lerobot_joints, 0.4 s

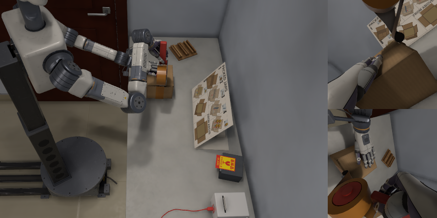R joints 44 19 -44 105 -161 96 144, 594 -126 331, 41 -59 -70, 45 80 -40, 15, tips 19 31 125, 20 62 125, 4 60 125, -12 55 119, -24 49 106. L joints 28 16 -59 71 -4 -22 42, 597 -8 69, 33 -19 -92, -79 47 -38, 29, tips 55 -104 74, 27 -144 97, 4 -153 102, -18 -145 97, -40 -122 85. Torso joints 889. Base. Camera -99 -1089 1550, 35 46 -81, 85 -53 7
{"right_j1.pos": 44.4, "right_j2.pos": 19.0, "right_j3.pos": -43.7, "right_j4.pos": 104.7, "right_j5.pos": -160.5, "right_j6.pos": 96.1, "right_j7.pos": 144.5, "right_grip.pos": 16, "right_thumb_x.pos": 19.1, "right_thumb_y.pos": 30.7, "right_thumb_z.pos": 124.5, "right_index_x.pos": 20.3, "right_index_y.pos": 62.3, "right_index_z.pos": 124.7, "right_middle_x.pos": 4.3, "right_middle_y.pos": 59.8, "right_middle_z.pos": 125.1, "right_ring_x.pos": -11.7, "right_ring_y.pos": 55.3, "right_ring_z.pos": 119.1, "right_little_x.pos": -24.1, "right_little_y.pos": 48.8, "right_little_z.pos": 105.6, "left_j1.pos": 28.0, "left_j2.pos": 15.7, "left_j3.pos": -58.6, "left_j4.pos": 71.0, "left_j5.pos": -3.5, "left_j6.pos": -21.5, "left_j7.pos": 41.7, "left_grip.pos": 31, "left_thumb_x.pos": 55.4, "left_thumb_y.pos": -103.9, "left_thumb_z.pos": 74.0, "left_index_x.pos": 26.8, "left_index_y.pos": -143.6, "left_index_z.pos": 96.7, "left_middle_x.pos": 4.4, "left_middle_y.pos": -153.2, "left_middle_z.pos": 101.6, "left_ring_x.pos": -17.7, "left_ring_y.pos": -145.0, "left_ring_z.pos": 97.2, "left_little_x.pos": -39.9, "left_little_y.pos": -122.4, "left_little_z.pos": 85.5, "t1.pos": 889.0, "forward.pos": 0.0, "left.pos": 0.0, "turn_left.pos": 0.0}

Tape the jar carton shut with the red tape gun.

{"right_j1.pos": 56.6, "right_j2.pos": 13.8, "right_j3.pos": -56.7, "right_j4.pos": 90.7, "right_j5.pos": -156.0, "right_j6.pos": 100.0, "right_j7.pos": 146.8, "right_grip.pos": 0, "right_thumb_x.pos": 18.3, "right_thumb_y.pos": 63.5, "right_thumb_z.pos": 110.1, "right_index_x.pos": 20.0, "right_index_y.pos": 45.4, "right_index_z.pos": 118.5, "right_middle_x.pos": 4.2, "right_middle_y.pos": 52.2, "right_middle_z.pos": 120.9, "right_ring_x.pos": -11.5, "right_ring_y.pos": 50.4, "right_ring_z.pos": 116.5, "right_little_x.pos": -22.4, "right_little_y.pos": 47.3, "right_little_z.pos": 105.2, "left_j1.pos": 29.6, "left_j2.pos": 15.8, "left_j3.pos": -61.1, "left_j4.pos": 69.8, "left_j5.pos": -0.1, "left_j6.pos": -23.4, "left_j7.pos": 41.1, "left_grip.pos": 15, "left_thumb_x.pos": 55.7, "left_thumb_y.pos": -104.0, "left_thumb_z.pos": 74.0, "left_index_x.pos": 26.8, "left_index_y.pos": -141.2, "left_index_z.pos": 99.0, "left_middle_x.pos": 5.4, "left_middle_y.pos": -141.2, "left_middle_z.pos": 113.7, "left_ring_x.pos": -17.6, "left_ring_y.pos": -143.7, "left_ring_z.pos": 98.9, "left_little_x.pos": -39.8, "left_little_y.pos": -120.8, "left_little_z.pos": 87.2, "t1.pos": 888.5, "forward.pos": 0.1, "left.pos": 0.0, "turn_left.pos": 0.0}
